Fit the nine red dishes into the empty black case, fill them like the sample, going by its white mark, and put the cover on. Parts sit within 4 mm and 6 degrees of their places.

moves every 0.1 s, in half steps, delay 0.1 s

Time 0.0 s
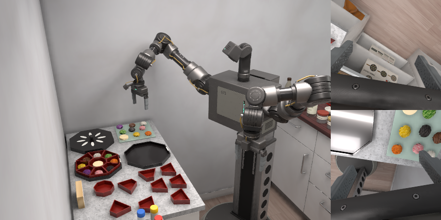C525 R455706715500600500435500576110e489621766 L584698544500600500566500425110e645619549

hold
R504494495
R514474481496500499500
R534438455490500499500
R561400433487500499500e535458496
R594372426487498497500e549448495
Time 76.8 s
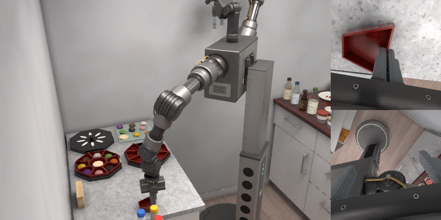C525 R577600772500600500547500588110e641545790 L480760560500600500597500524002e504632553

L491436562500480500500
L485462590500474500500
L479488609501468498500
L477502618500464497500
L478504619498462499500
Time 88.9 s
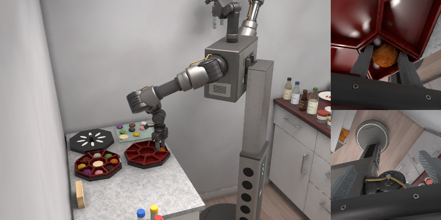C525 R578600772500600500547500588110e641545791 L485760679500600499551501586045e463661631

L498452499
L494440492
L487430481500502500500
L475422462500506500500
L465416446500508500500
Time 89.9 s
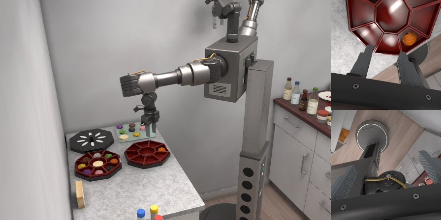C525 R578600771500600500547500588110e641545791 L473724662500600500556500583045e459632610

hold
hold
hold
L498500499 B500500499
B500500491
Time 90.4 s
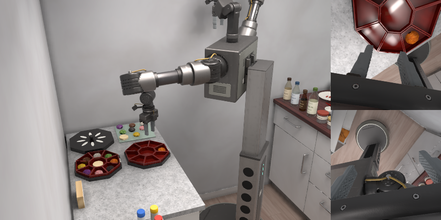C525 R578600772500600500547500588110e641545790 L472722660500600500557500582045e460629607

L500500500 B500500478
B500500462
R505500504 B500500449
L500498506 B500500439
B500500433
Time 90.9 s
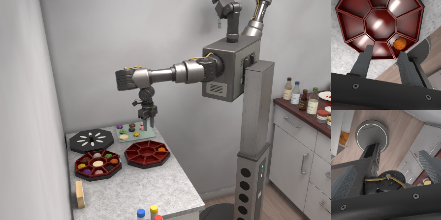C525 R589600773500600500558500582110e652545785 L470722676500600500567500574045e453629622

L502500501 B500500430
B500500431
L501500498 B500500437
B500500446
B500500456
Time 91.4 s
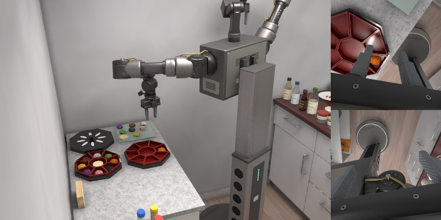C525 R612600772500600500576500565110e676545767 L472722709500600500583501555045e442629661

L498500499 B500500470
B501500487
R496500499 L497500495 B507500498
B520500501
B534500500
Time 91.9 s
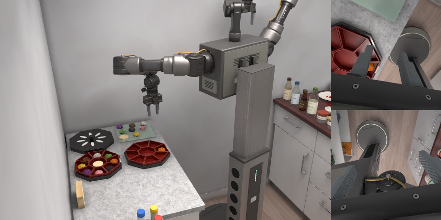C525 R618599772499600501581500559110e683545761 L474722718499600500587501549045e439629676

B546500499
B553500499
L496504510 B553500499
B548500499
B538500499
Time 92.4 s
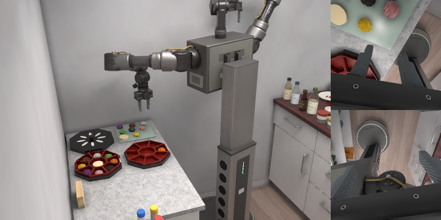C525 R601600796500600500581500559110e669545780 L457723741500600499587501549045e425629696

B524500499
hold
hold
hold
hold
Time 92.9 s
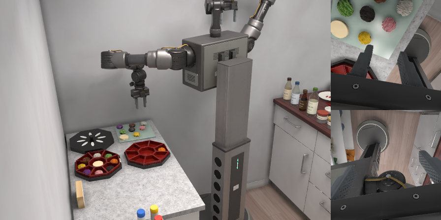C525 R597600800500600500581500558110e662545789 L453722747500600500588501548045e418629705

hold
hold
hold
hold
hold
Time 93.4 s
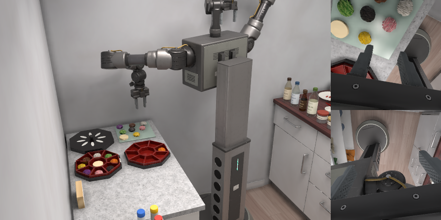C525 R596600801500600500581500559110e662545789 L453722748500600500587500549045e418629705

L500530506500502500507
L495568514
L492604522500504500500
L490618526503506500500
L493610523503506500500e517564526
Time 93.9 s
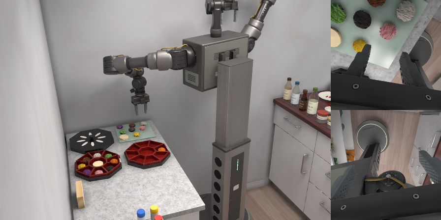C525 R597600801500600500581500559110e662545789 L452738751500600499589500546052e420637708

L496582517502504501500e516548524
L499544510
hold
L500500500
hold
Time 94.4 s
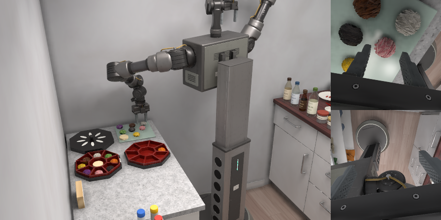C525 R597600800500600500581500558110e662545789 L451753754499600500590500544052e423648713

hold
hold
L501518498
L503536500
L503544500500502500500
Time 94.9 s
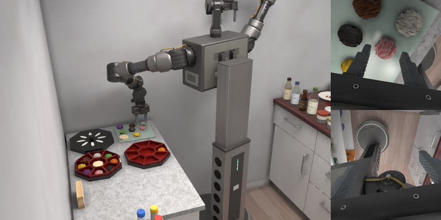C525 R597600800500600500581500559110e662545789 L451756753500600500590500544052e423649712

L500538500
L500524500
hold
hold
hold
hold
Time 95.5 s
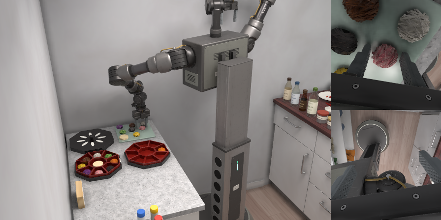C525 R597600801500600500581500559110e662545789 L451762754500600500590500544052e425654713

L500500500498500499487
hold
hold
hold
hold
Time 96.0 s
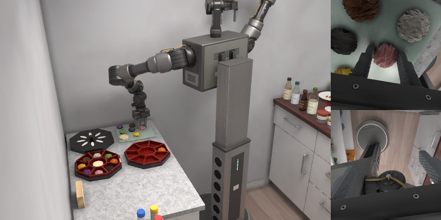C525 R597600801500600500581500559110e662545789 L451762754500600499590500544041e425654714

hold
L501474498
L501450493500498500500
L507446461500492500500
L515456422500486500500
L520476395500482500500e481484415
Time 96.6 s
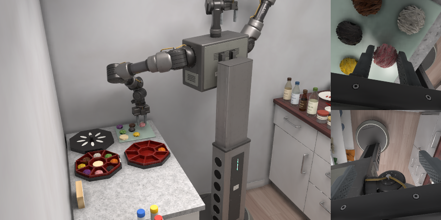C525 R597600801500600500581500559110e662545789 L452754751500600500589500546040e423650710

L521494385501478498500e490492409
L522502384501476498500
L522504384500476500500
L522502384500476500500
L525502384498474499500
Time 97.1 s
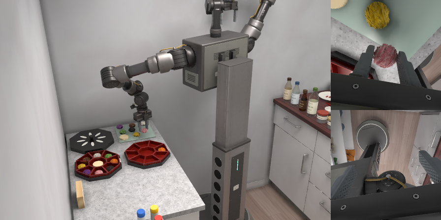C525 R597600800500600500581500559110e662545789 L457752721500600501578500562040e420648684

L522502384498472499500
L522502384500474500500
L522502384500474500500
L522502384500474500500
L522502387500476500500
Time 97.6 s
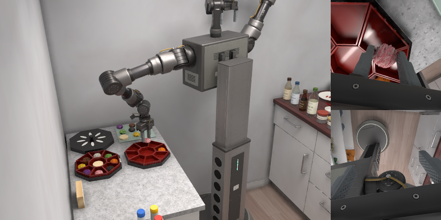C525 R597600800500600500581500559110e662545789 L464752690500600500560500580040e426644654

L522502387500478500500
L521502385501478498500
L519502390503480500500
L518500407502486501500
L511500433500490500500
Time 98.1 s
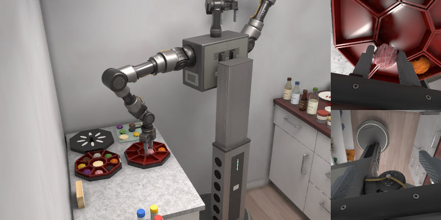C525 R597600800500600500581500559110e662545789 L470753659501600500542500591040e436632634

L505500464
hold
hold
hold
L499512502
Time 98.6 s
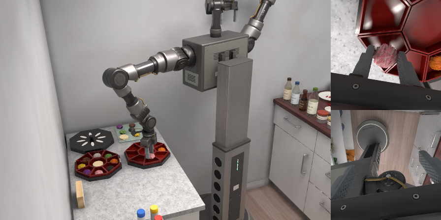C525 R597600801500600500581500559110e662545789 L471753650501600500538500592040e437630632

L497524500
L497530500
L500530500
L500528500
L502522501e500522506
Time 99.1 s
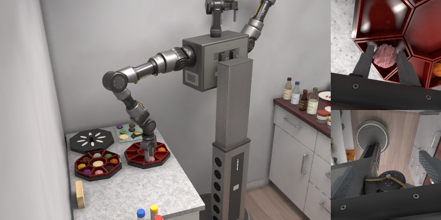C525 R597600800500600500581500559110e662545789 L471759650501600500539500592040e435636635

L500512500
hold
L499500502500500503500
hold
hold
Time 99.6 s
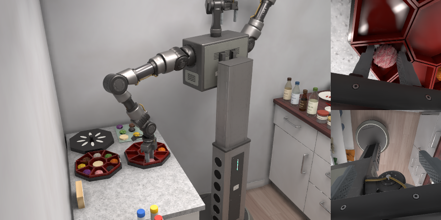C525 R597600800500600500581500559110e663545790 L471762650500600500538500592040e435639636

hold
hold
L500500500500500500504
hold
hold
hold
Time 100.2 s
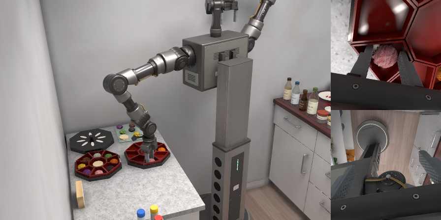C525 R597600800500600500581500559110e663545790 L471762650500600500538500592044e435639636

hold
hold
L500488500
L500474500
L500462500
L499456504
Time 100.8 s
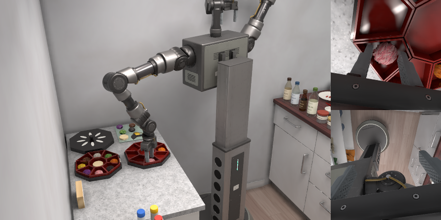C525 R597600800500600500581500559110e663545789 L471758650500600500538500592044e435637635

L491464529500492500500
L478478558500482500500
L468490586500474500500
L460498601500468500500
L458502609500462500500
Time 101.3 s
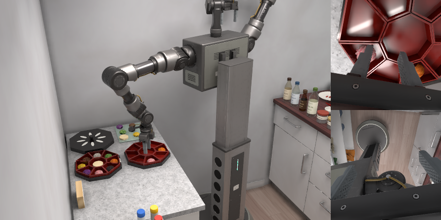C525 R597600800500600500581500559110e663545789 L466752664500600500525500597044e436631634

L457504611498458499500
L457502611498456499500
L458502609500454500500
L458502606500454500500e470540580
L458504609500452500500
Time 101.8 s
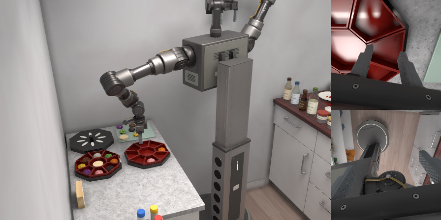C525 R597600800500600500581500559110e663545789 L454752693500600501485499599044e429642647

L456502608497454500500
L458502609497454500500
L458502609500456500500
L459502608500458500500
L459502608500462500500e492516594
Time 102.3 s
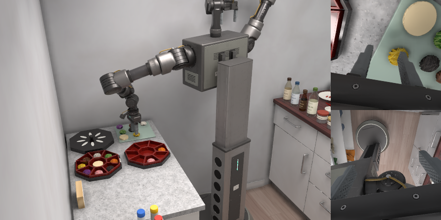C525 R597600801500600500581500559110e662545789 L442753722500600500446500584044e423651671

L460502606500466500500
L466502587499474502500
L475502566500482503500
L488500535502492501500
L498498509
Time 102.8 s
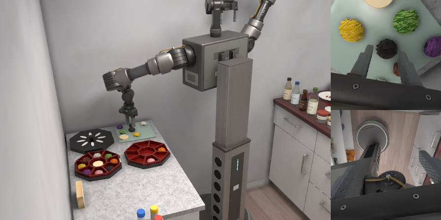C525 R597600801500600500581500559110e662545789 L433753745500600500427500568044e422655692

hold
hold
hold
hold
L500518500500500500508
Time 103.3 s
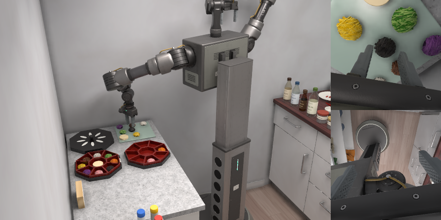C525 R597600800500600500581500559110e662545789 L433753745500600500427500568044e422655693

L500536500
L500544500
L500538500
L500524500
L500508500
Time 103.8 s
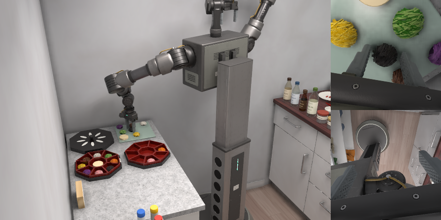C525 R597600800500600500581500559110e662545789 L433762745500600500427500568052e424660694

hold
hold
L500500500500500500486
L500500500
hold
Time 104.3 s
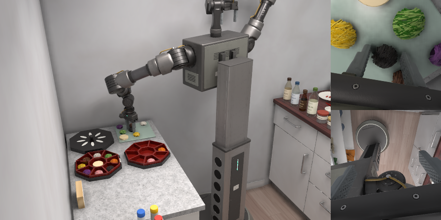C525 R597600800500600500581500559110e662545789 L433762745500600500427500568045e424660695

hold
hold
hold
L501472498
L505444491
L523444462500506500500
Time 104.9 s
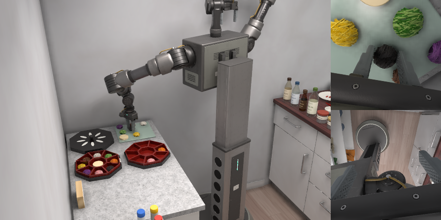C525 R597600801500600500581500559110e662545789 L434759745500600500427500568039e424659694

L544462425500510500500
L557482401500512500500e496478425
L562496392500514500500
L562502392498516499500
L562504392498518499500
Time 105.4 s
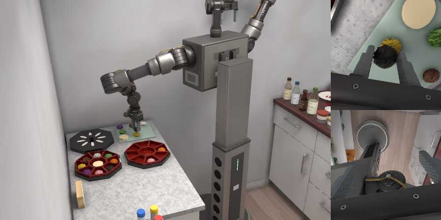C525 R597600800500600500581500559110e662545789 L447752723499600500434499576039e422653677

L561502394500518500500
L563502391500518500500
L565502392498518499500
L565502392500518497500
L562502392501516498500
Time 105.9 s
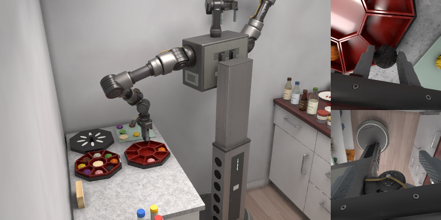C525 R597600800500600500581500559110e662545789 L463752695500600500448500585039e427650656

L562502392500516500500
L564502394500514500500
L560502398501512498500
L549502410500510500500
L534502434502508501500
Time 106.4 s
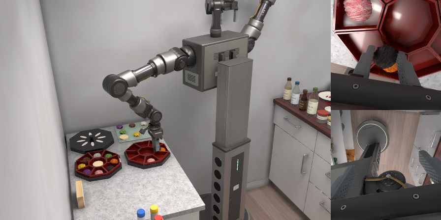C525 R597600800500600500581500559110e662545789 L480753666500600499459501591039e434642638

L519500466
L506500490
hold
hold
L500512500
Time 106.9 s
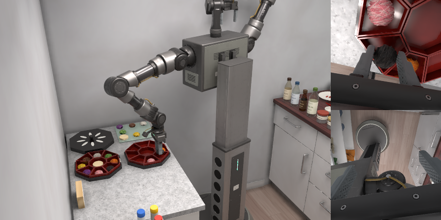C525 R597600801500600500581500559110e662545789 L483753660500600500462500592039e436643635

L500524500
L500530500
L502530501e498528514
L500526500
L499522502
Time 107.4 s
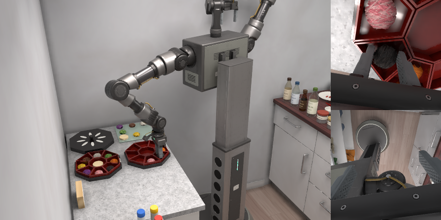C525 R597600800500600500581500559110e662545789 L484760660500600500462500592039e436648637

hold
hold
hold
hold
L500502500500500500505
hold
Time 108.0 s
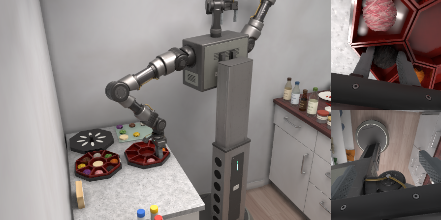C525 R597600800500600500581500559110e662545789 L483762660500600500462500592039e436650638

hold
hold
hold
hold
L500486500
L500472500
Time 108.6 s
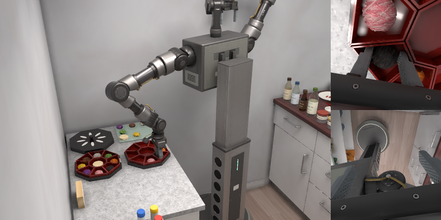C525 R597600800500600500581500559110e662545789 L483762660500600500462500592044e436650638

L500462500
L498458506500498500500
L487466534500490500500
L472478563500480500500
L458492591500468500500
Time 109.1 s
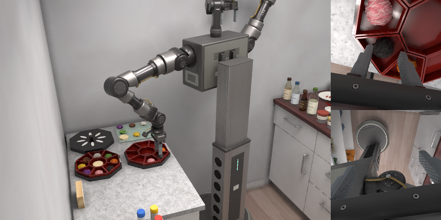C525 R597600800500600500581500559110e662545789 L482753662500600500459500591044e436642636

L449500604498460499500
L442502612498454499500
L440500612497450500500
L441502613499446502500e467536599
L444502616499444502500
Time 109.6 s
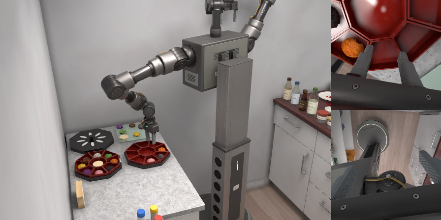C525 R597600801500600500581500559110e662545789 L469752689500600500429500570044e429649650

L444502616500442500500
L446502617498440499500
L444502616498442499500
L445502614499444502500
L445502614499446502500
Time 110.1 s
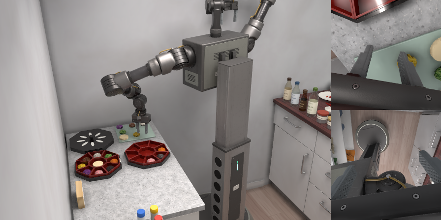C525 R597600801500600500581500559110e662545789 L454753720501600500403501524044e423655675

L445500614500448500500e498506588
L445500614502450501500e502504589
L448502611502456501500e507506589
L454502595500468500500
L464500572500478500500
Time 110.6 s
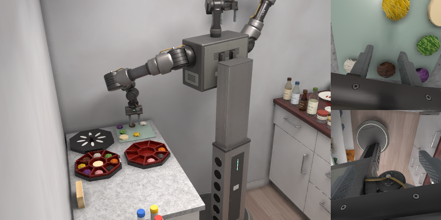C525 R597600801500600500581500559110e662545789 L439753751500600500403500477044e423657699

L480500541500488503500
L494500513
L498498499502500501500
L500498497
L501502498500500500508
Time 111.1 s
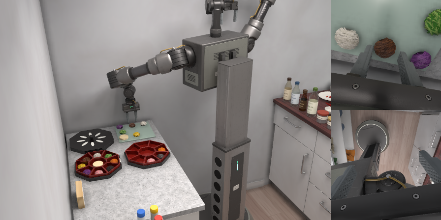C525 R597600801500600500581500559110e662545789 L434753761500600500406500467044e425658707

L499518502
L499534504
L500542503
L500538500
L501524498
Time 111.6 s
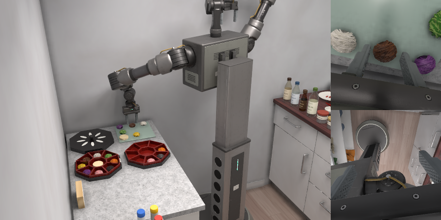C525 R597600801500600500581500559110e662545789 L434759761500600499406500467052e426661709

L500508500
hold
L500500500
L500500500500500500486
hold
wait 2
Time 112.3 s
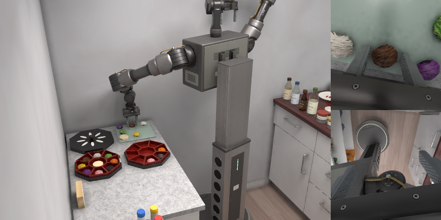C525 R597600801500600500581500559110e662545789 L434762761500600500406500467052e427663709

hold
hold
hold
hold
L500472500500500500497
L502448491
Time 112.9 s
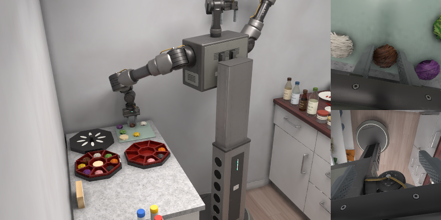C525 R597600801500600500581500559110e662545789 L434762761500600500406500467041e427663709

L506444457500502500500
L511460417
L512480391500502500500e480474401
L514496380500504500500e489478394
L516502378e497482391
